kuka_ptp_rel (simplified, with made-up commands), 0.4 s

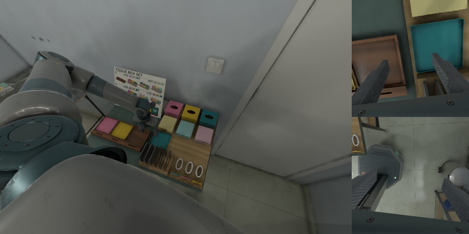R joints 105 69 -70 139 -60 107 -104, 352 -329 551, 0 0 -100, 0 -100 0, 128. L joints 69 67 -118 117 56 -55 75, 391 399 83, 0 0 -100, 20 -98 0, 84. Torso joints 922. Base. Camera 117 38 838, 50 30 -81, 52 -86 0

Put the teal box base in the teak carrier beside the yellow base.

R: PTP_REL {A1 0.09, A2 0.00, A3 0.05, A4 0.14, A5 0.13, A6 -0.02, A7 0.16}
L: PTP_REL {A1 -2.28, A2 -5.89, A3 2.04, A4 -1.05, A5 -1.35, A6 -2.16, A7 5.08}
